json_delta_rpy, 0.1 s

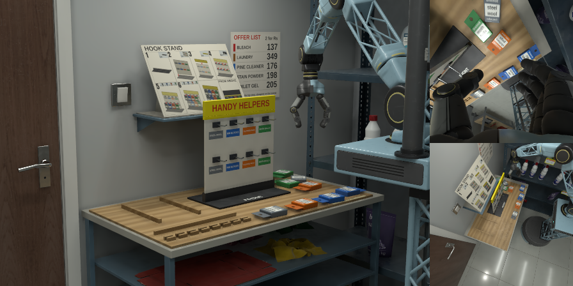R 709 -304 293, -9 6 -99, -72 -69 3, 75, tips 0 -51 176, 30 48 178, 0 48 178, -30 48 178. Base. Camera -947 1688 658, 74 -65 -17, -66 -75 0

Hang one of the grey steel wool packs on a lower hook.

{"arm": {"position": {"x": 12.4, "y": -7.9, "z": -21.9}, "rotation": {"roll": -0.1, "pitch": 0.2, "yaw": -0.1}}}
